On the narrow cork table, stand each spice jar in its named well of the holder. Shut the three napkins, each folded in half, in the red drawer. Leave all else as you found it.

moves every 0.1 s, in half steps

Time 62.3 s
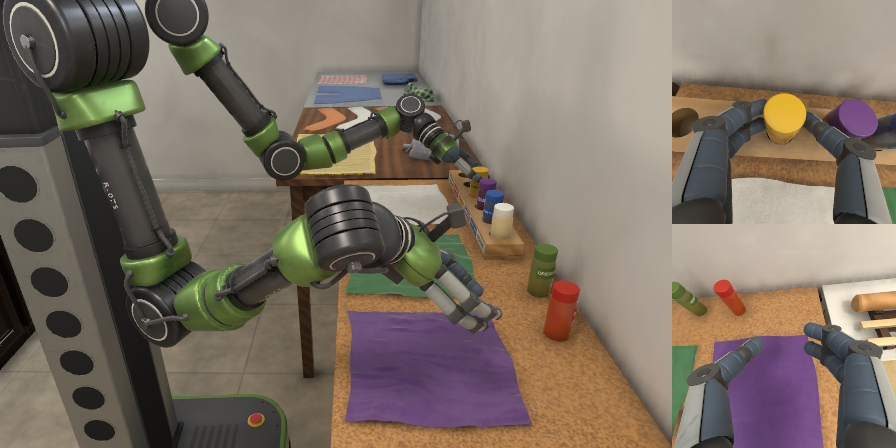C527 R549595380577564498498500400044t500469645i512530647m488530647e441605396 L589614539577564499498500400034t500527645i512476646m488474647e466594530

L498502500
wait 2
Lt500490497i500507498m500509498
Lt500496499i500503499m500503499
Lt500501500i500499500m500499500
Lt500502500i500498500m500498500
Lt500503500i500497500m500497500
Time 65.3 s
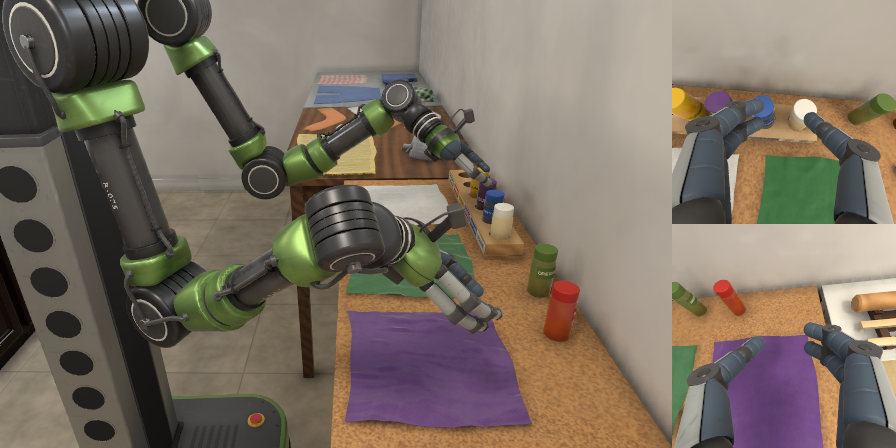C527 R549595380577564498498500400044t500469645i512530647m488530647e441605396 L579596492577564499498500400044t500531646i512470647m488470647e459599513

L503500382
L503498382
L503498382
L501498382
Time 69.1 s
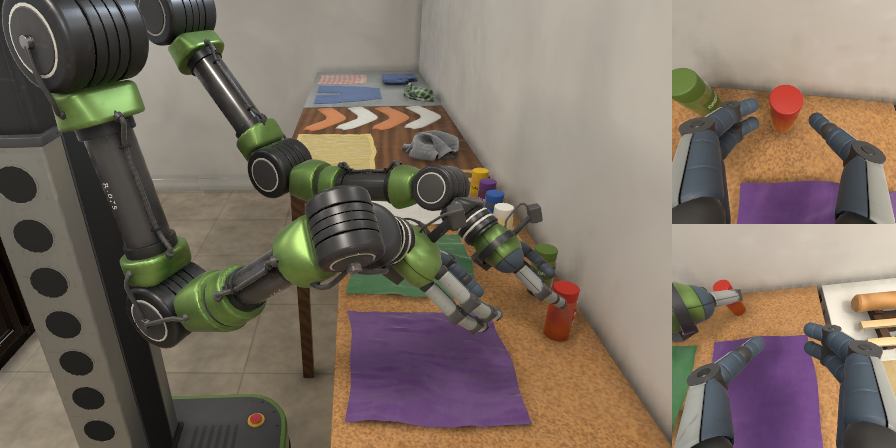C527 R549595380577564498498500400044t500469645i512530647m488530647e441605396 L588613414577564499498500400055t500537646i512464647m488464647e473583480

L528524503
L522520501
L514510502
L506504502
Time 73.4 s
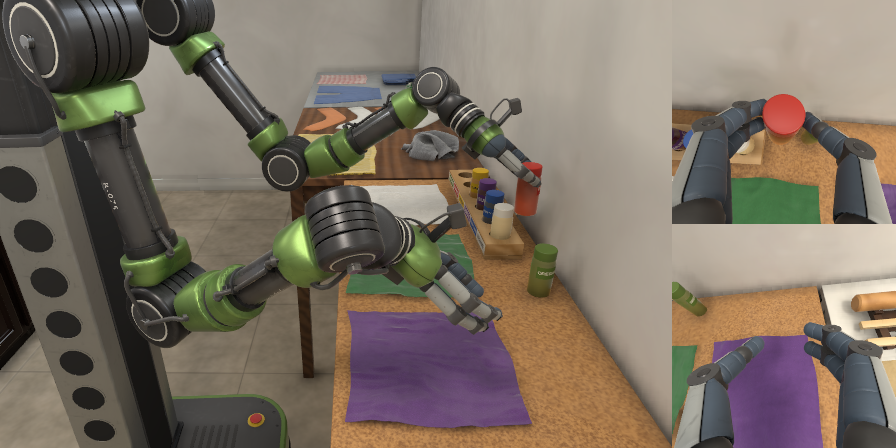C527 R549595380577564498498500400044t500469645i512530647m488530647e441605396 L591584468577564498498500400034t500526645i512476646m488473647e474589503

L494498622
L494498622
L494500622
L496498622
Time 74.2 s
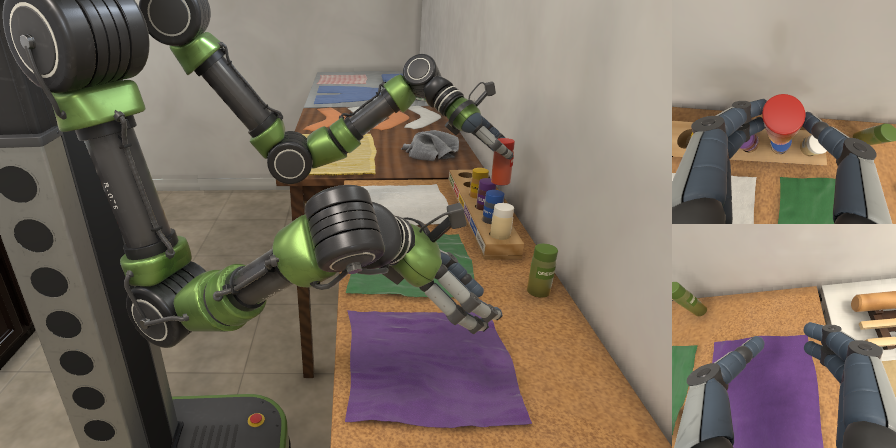C527 R549595380577564498498500400044t500469645i512530647m488530647e441605396 L590584509577564498498500400034t500526645i512476646m488473647e473591521

L494498622
L494498622
L494496622
L494498622
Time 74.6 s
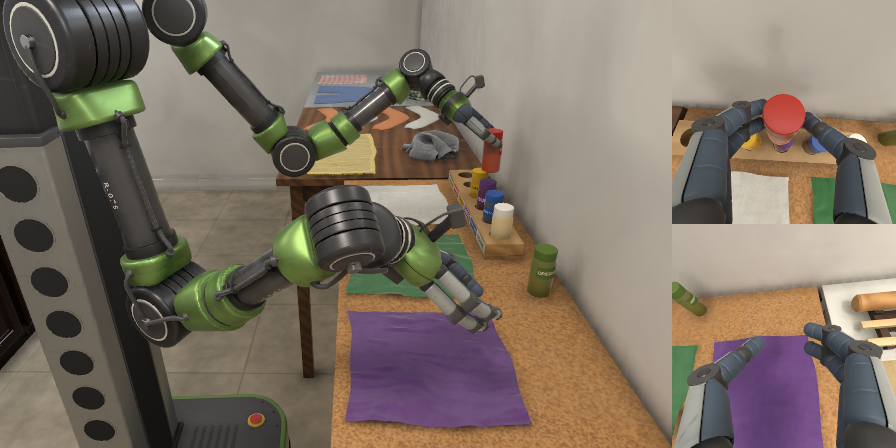C527 R549595380577564498498500400044t500469645i512530647m488530647e441605396 L590584528577564498498500400034t500526645i512476646m488473647e474589529

L496504622
L495510620
L495522612
L493534602
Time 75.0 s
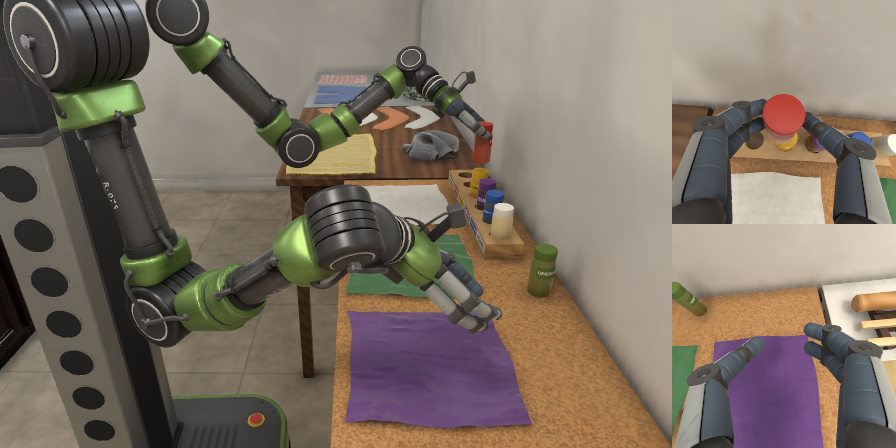C527 R549595380577564498498500400044t500469645i512530647m488530647e441605396 L589586545577564498498500400034t500526645i512476646m488473647e474588535

L494548582
L496560558
L497566536
L497564520
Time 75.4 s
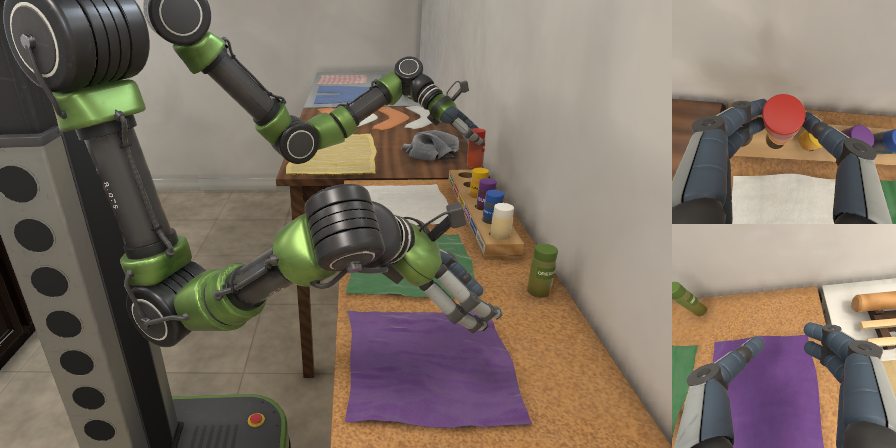C527 R549595380577564498498500400044t500469645i512530647m488530647e441605396 L589595556577564498498500400034t500526645i512476646m488473647e473587539

L496554510
L496542504
L496526502
L498512500
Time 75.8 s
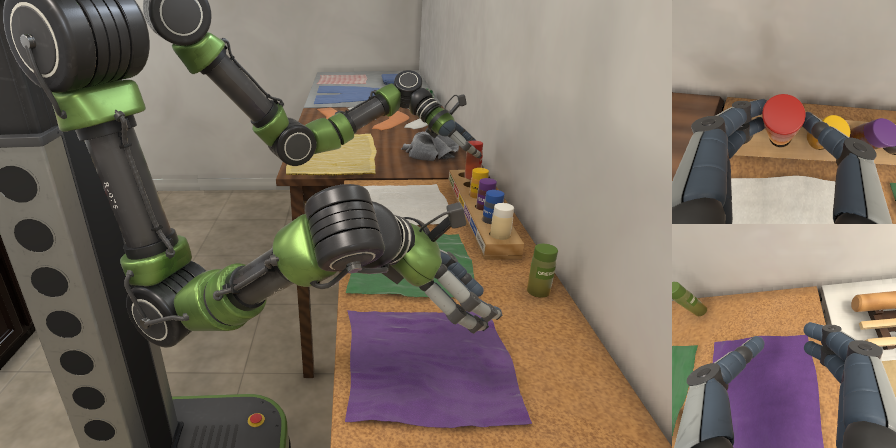C527 R549595380577564498498500400044t500469645i512530647m488530647e441605396 L589603557577564498498500400034t500526645i512476646m488473647e471589539

hold
hold
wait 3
L498496498
L498496496
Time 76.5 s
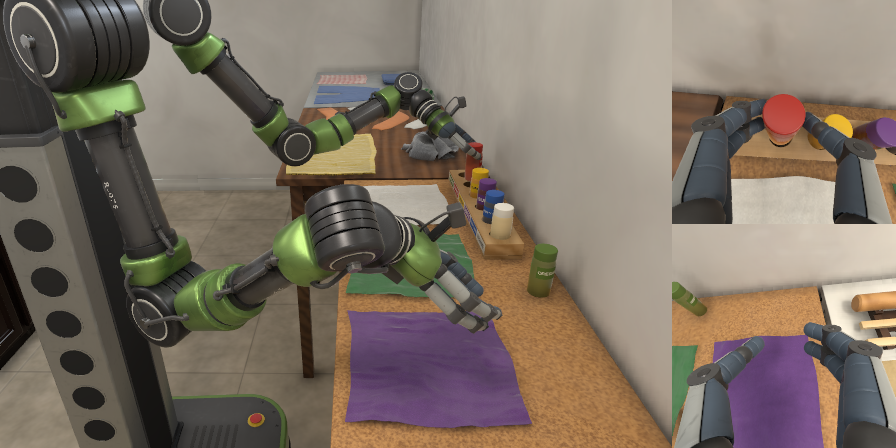C527 R549595380577564498498500400044t500469645i512530647m488530647e441605396 L589603557577564499498500400034t500526645i512476646m488473647e471589539

hold
hold
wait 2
L498506500
L498512498
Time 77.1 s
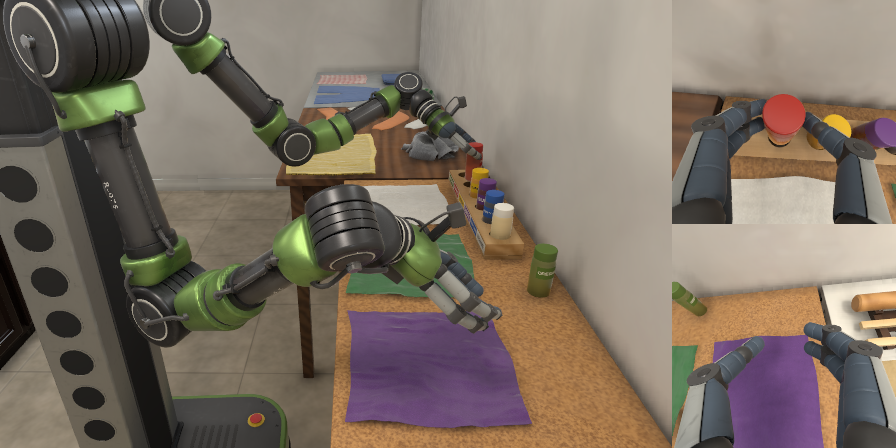C527 R549595380577564498498500400044t500469645i512530647m488530647e441605396 L589603557577564499498500400034t500526645i512476646m488473647e471589539

L498520498t500488497i500511497m500513496
L498522498
L498524500
L498524500
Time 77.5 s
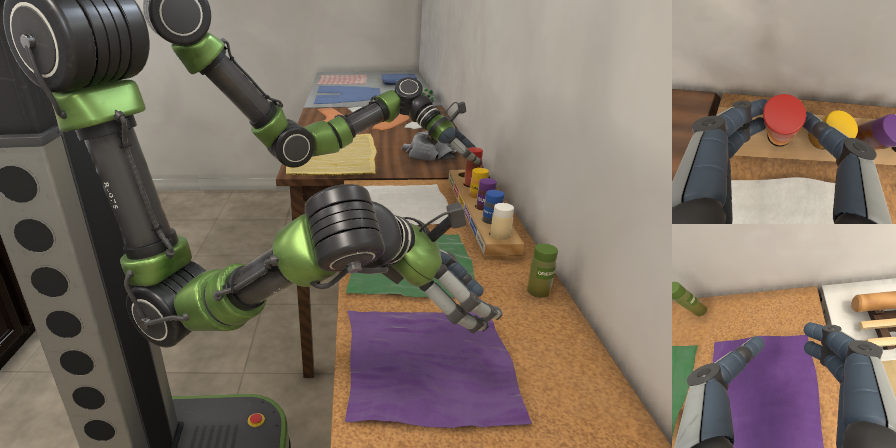C527 R549595380577564498498500400044t500469645i512530647m488530647e441605396 L589607557577564499498500400034t500526645i512476646m488473646e470589539

L498526500
L498524500
L498522498
L498520498
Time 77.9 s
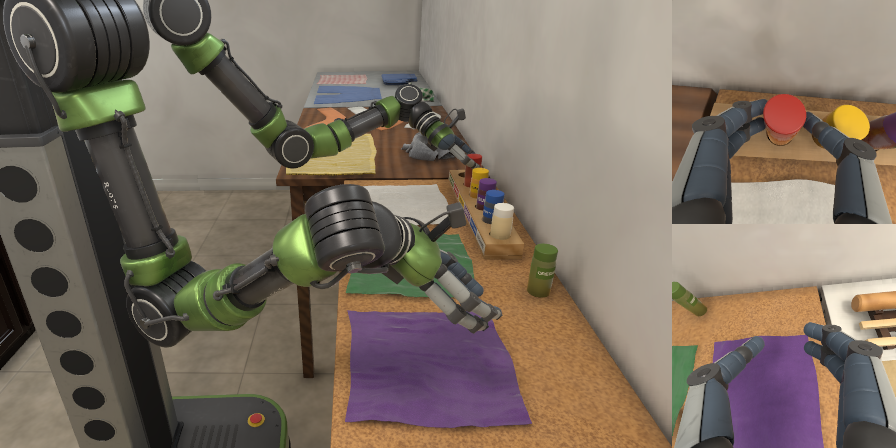C527 R549595380577564498498500400044t500469645i512530647m488530647e441605396 L589611557577564499498500400034t500527645i512476646m488473646e470590538

L498516498
L498512500
L498508500
hold
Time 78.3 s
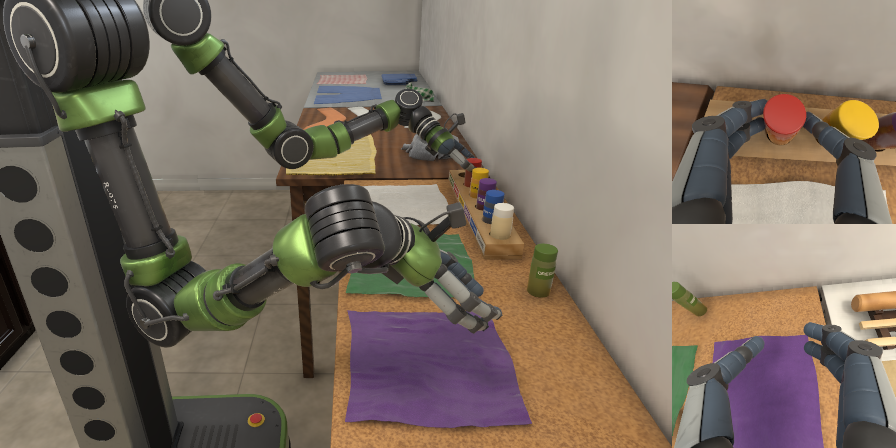C527 R549595380577564498498500400044t500469645i512530647m488530647e441605396 L589614557577564499498500400034t500527645i512476646m488473646e469590538

hold
hold
hold
Lt500490498i500507498m500509498
Lt500497499i500503499m500503499
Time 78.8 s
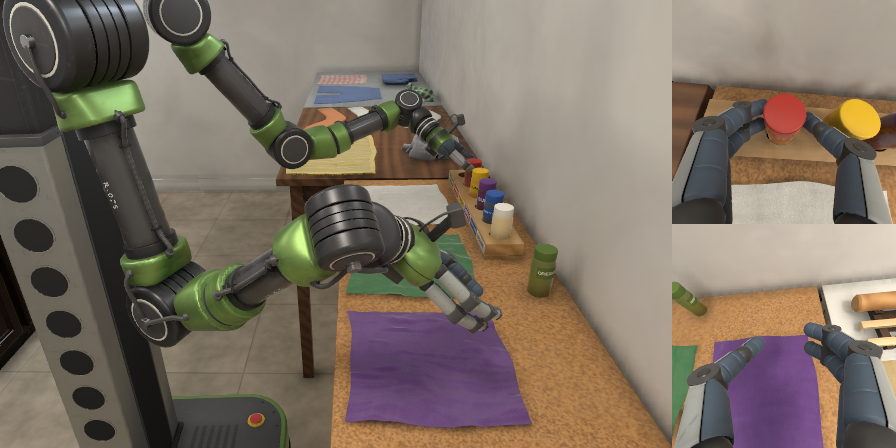C527 R549595380577564498498500400044t500469645i512530647m488530647e441605396 L589614557577564499498500400035t500527645i512476646m488473646e469590538

Lt500501500i500499500m500499500
Lt500502500i500498500m500498500
Lt500503500i500497500m500497500
hold
Li500498500m500498500
Li500497500m500499500
hold
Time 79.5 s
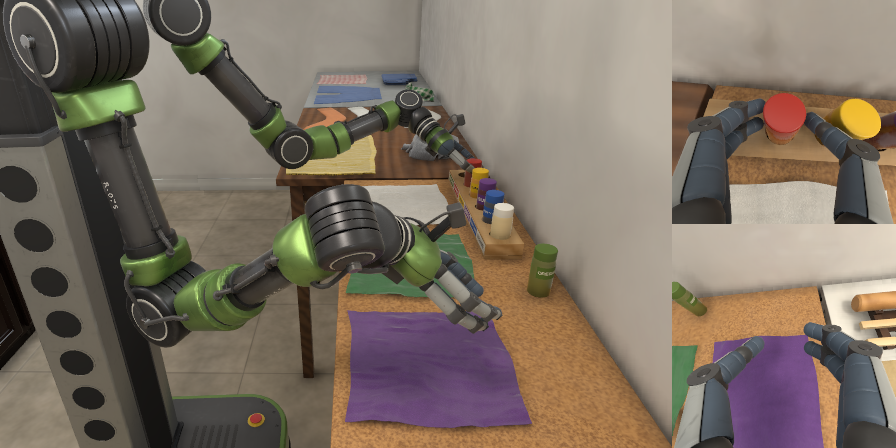C527 R549595380577564498498500400044t500469645i512530647m488530647e441605396 L589614557577564499498500400043t500531646i512472646m488470647e469590538

hold
L488482500
L478466499
L464442497
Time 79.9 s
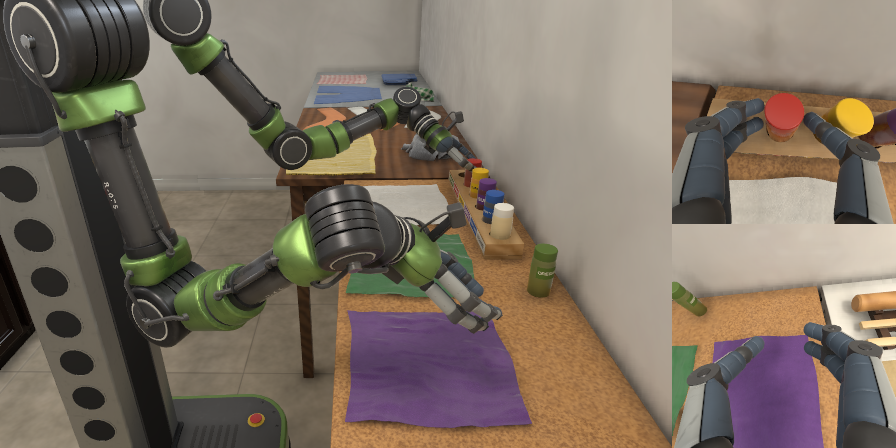C527 R549595380577564498498500400044t500469645i512530647m488530647e441605396 L587611557577564499498500400043t500531646i512470647m488470647e468591538

L456426491
L451416473
L455416449
L468436419
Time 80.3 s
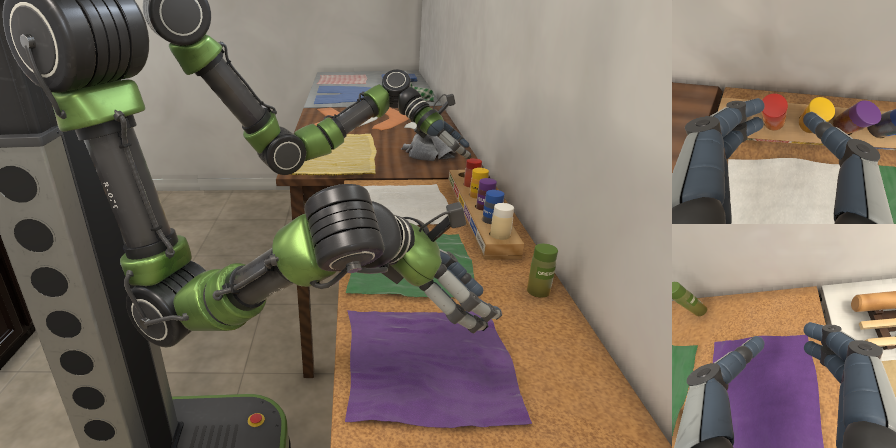C527 R549595380577564498498500400044t500469645i512530647m488530647e441605396 L580599552577564499498500400043t500531646i512470647m488470647e465593536

L483458398
L495480384
L500490378
L504498376
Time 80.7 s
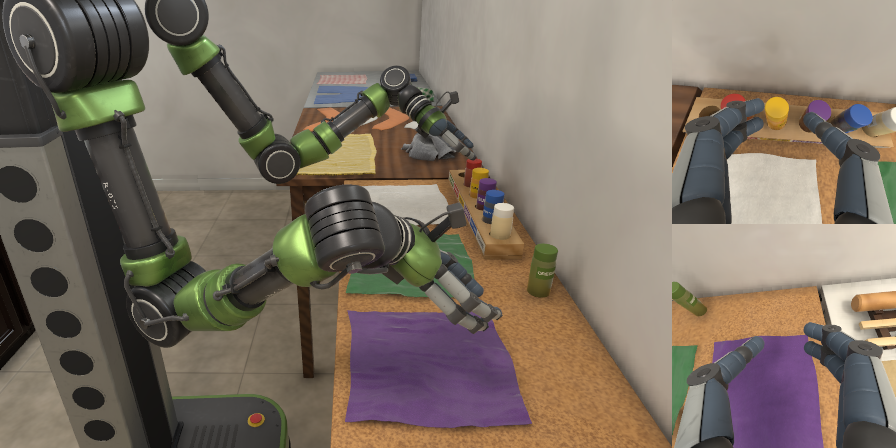C527 R549595380577564498498500400044t500469645i512530647m488530647e441605396 L580596534577564499498500400043t500531646i512470647m488470647e463596529

R498498500 L504498376
L504500376
L504498376
L506498376
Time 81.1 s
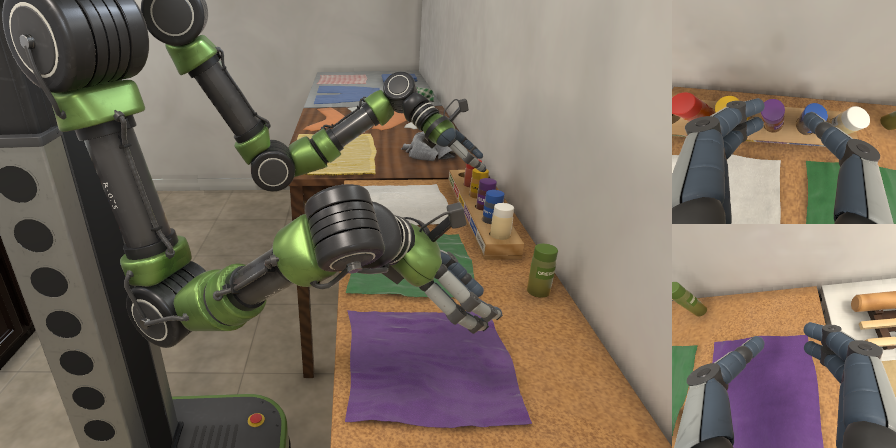C527 R549595380577564498498500400044t500469645i512530647m488530647e441605396 L581596512577564499499500400043t500531646i512470647m488470647e461598520

L506500376
L504500376
L504500376
L504500376
